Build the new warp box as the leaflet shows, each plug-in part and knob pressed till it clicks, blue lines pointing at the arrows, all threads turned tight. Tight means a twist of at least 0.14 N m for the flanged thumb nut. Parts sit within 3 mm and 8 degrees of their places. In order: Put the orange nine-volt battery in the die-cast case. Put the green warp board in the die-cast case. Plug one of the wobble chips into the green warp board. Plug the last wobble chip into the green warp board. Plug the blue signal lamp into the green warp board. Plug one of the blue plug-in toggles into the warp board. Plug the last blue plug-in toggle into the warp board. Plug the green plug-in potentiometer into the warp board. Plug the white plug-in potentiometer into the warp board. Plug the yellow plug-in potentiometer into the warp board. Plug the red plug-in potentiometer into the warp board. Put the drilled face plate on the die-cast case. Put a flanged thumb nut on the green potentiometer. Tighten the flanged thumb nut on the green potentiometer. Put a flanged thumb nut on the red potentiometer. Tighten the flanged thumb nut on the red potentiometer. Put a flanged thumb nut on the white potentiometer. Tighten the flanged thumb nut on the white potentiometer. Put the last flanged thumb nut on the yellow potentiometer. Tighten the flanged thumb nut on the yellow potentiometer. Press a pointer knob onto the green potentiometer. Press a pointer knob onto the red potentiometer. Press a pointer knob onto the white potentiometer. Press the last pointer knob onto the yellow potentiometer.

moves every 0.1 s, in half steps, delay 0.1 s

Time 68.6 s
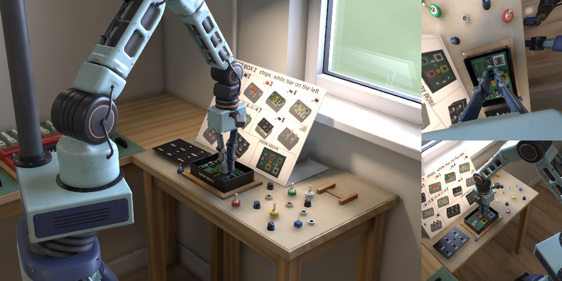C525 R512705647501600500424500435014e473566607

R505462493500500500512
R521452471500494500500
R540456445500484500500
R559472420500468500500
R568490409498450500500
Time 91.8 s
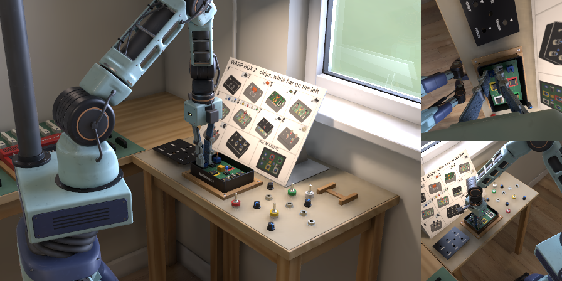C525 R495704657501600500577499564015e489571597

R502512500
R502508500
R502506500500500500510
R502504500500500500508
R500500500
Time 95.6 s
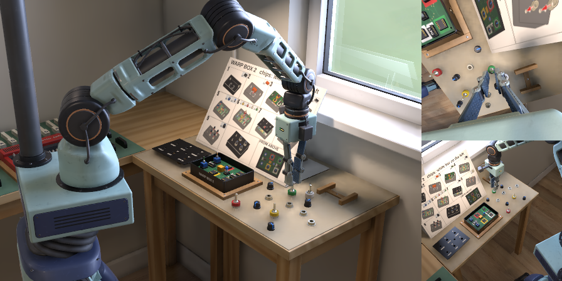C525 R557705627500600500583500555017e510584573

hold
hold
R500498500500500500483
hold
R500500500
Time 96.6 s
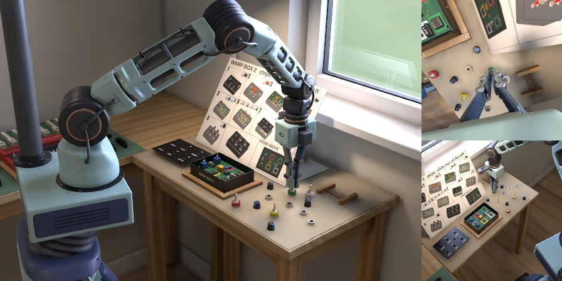C525 R557708627500600500583500556004e510586574

R500478500
R500452498e490476483
R498418496500502500500
R488404499500506500500
R448432518500510502500
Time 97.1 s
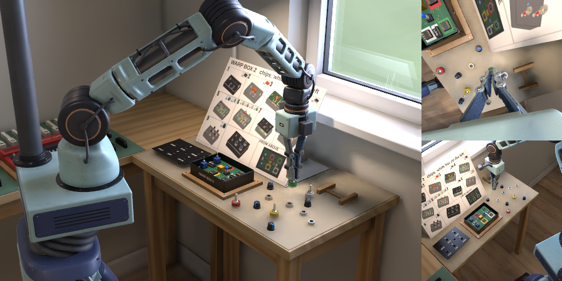C525 R557700627500600500583500555004e508580571

R408474539500514502500
R388496558498514500500
R389502566498514500500
R399516563500512502500
R414530553
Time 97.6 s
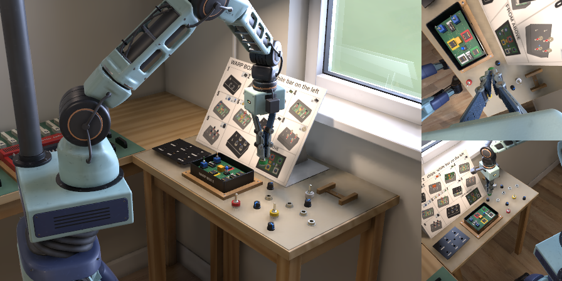C525 R534689638501600499590499545004e496568577

R448542533500502502500
R480546515
R496530502
hold
hold
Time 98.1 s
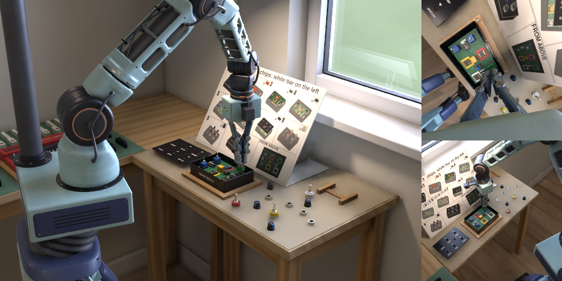C525 R522698646500600499591500542004e495570585

hold
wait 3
R500502500
R500506498
hold
R502502500
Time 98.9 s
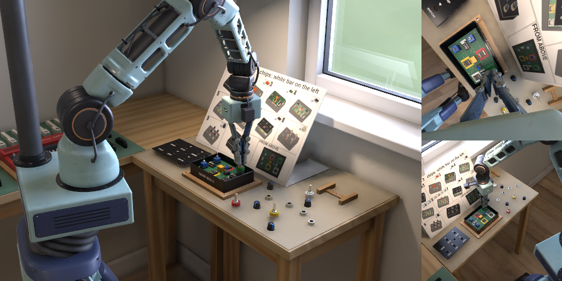C525 R522698646500600499591500542004e495570585

R502504500
R500508500
R500508500
R500506500
hold
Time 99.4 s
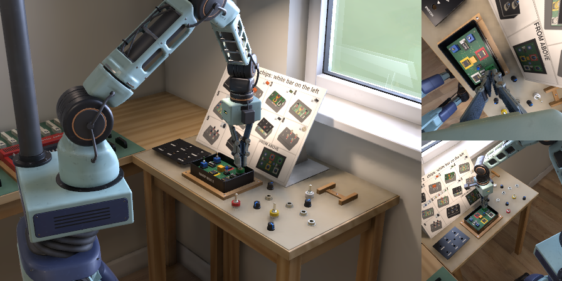C525 R522700646500600500591500542004e496571586

hold
R502510500
R502518500
R502526500
R502530500
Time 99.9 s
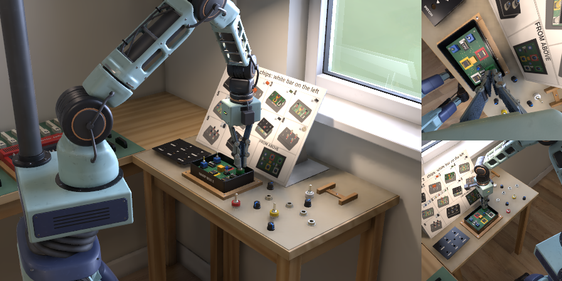C525 R521700646500600500591500542004e496572586

R502532500
R502532500500502500500
hold
hold
R502520500
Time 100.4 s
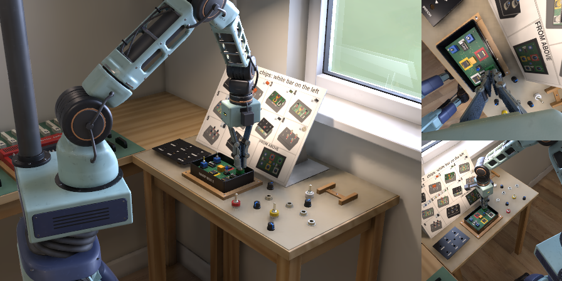C525 R521701646501600500591499541004e496572587

R502514500
R502510500
R502506500500500500510
R502504500500500500506
hold
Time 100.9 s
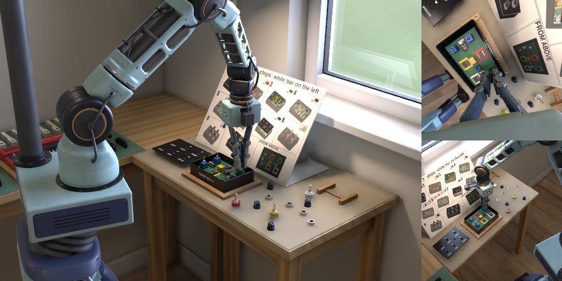C525 R522701646500600500591500541012e496572586

R500502498
hold
hold
hold
hold
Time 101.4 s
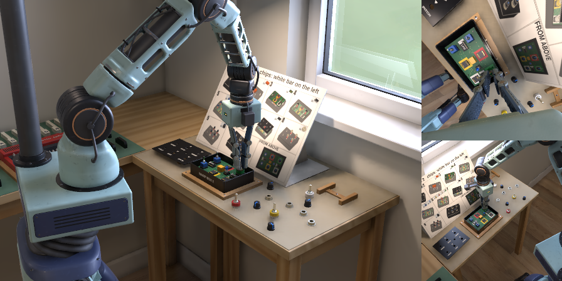C525 R522701646500600500591500541012e496572586

R500482500
R504462498500500500505
R526448481
R552450463
R576468448
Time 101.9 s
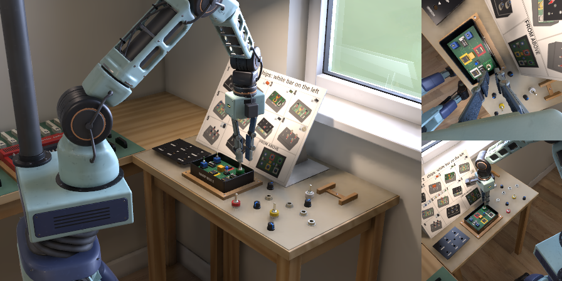C525 R524694644501600500591500541017e494568583

R593490438
R597502434e537526453
R599502434
R600500442
R601502455
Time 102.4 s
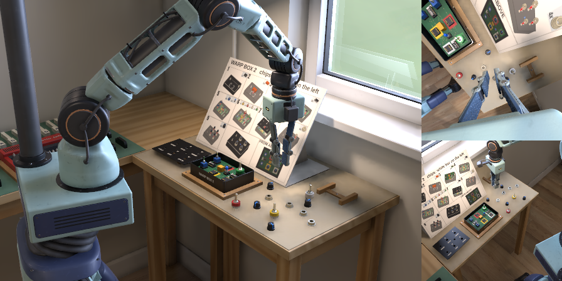C525 R548690628500600500591500541017e502572570

R587518487
R568536514
R537544522
R513542510
R502524502
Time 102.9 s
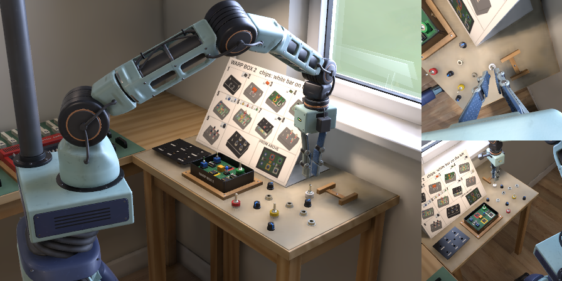C525 R569698625499600500591501541017e511586571

hold
hold
hold
hold
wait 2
R500516502
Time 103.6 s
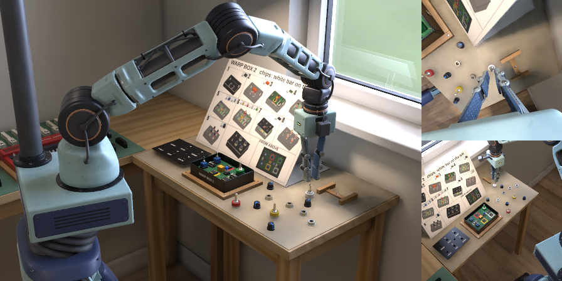C525 R569700625500600500591500541017e512588572

R498532500
R498538500
R500534500
R500520500
R500508500
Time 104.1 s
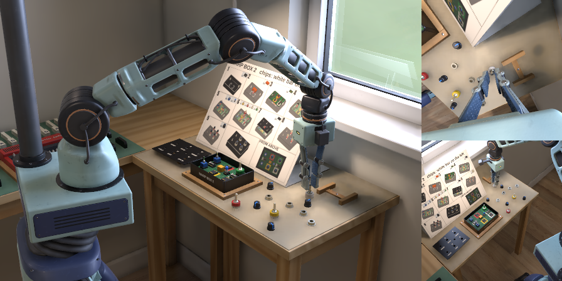C525 R569707625500600500591500541017e514591573

hold
R500500500500500500483
hold
hold
hold
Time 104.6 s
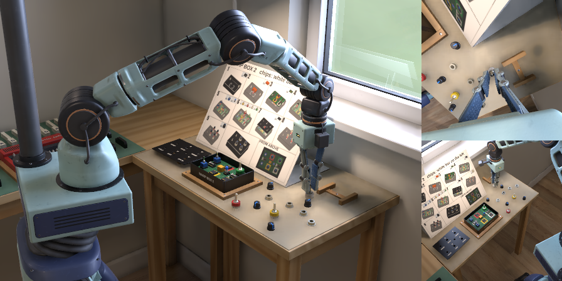C525 R569708625500600500591500541010e514592573

hold
hold
hold
hold
hold
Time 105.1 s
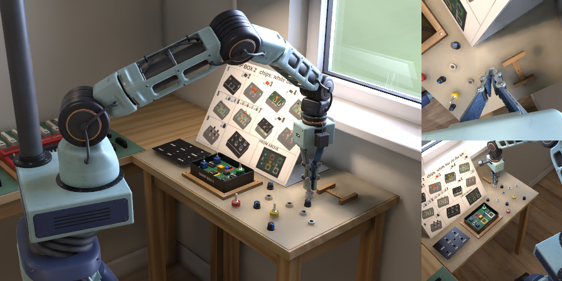C525 R568708625500600500591500541004e514592573

hold
R500480500
R500458500
R498430498500498500500
R489416495
R456428483500498500500
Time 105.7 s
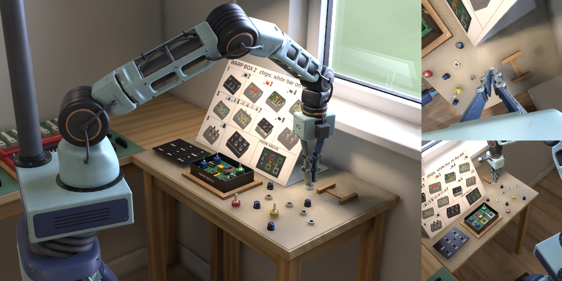C525 R568699625500600500591500542004e511587572

R419458478500496500500
R395482497500494502500
R388496524498494502500e460454501
R386502538498494502500
R388502542500494502500
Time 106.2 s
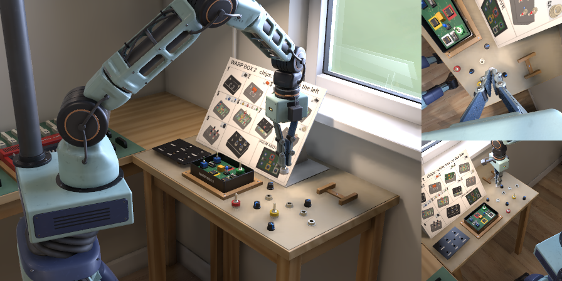C525 R547688624501600500589499545004e499569568

R386500542500494502500
R390504541
R406518536500496502500
R423534527
R456542515
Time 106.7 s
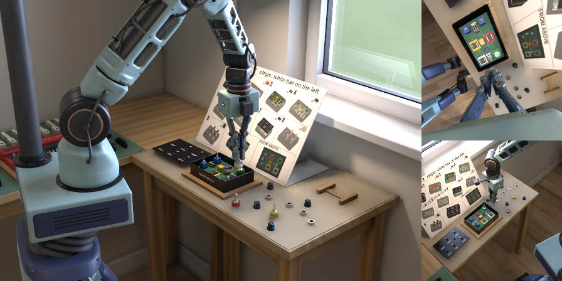C525 R517690635501600500587499549004e489562575

R483540508
R496526502
hold
hold
hold
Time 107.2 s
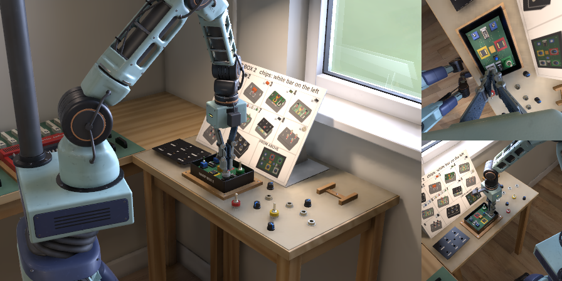C525 R511698637500600500587500550004e491564580

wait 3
R500502502
R500504502
hold
R500502500
R500504500
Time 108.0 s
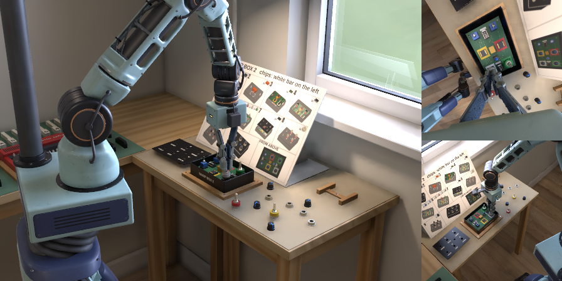C525 R511698637500600500587500550004e491564580

R500508500
R500508500
R502506500
R502504500
hold
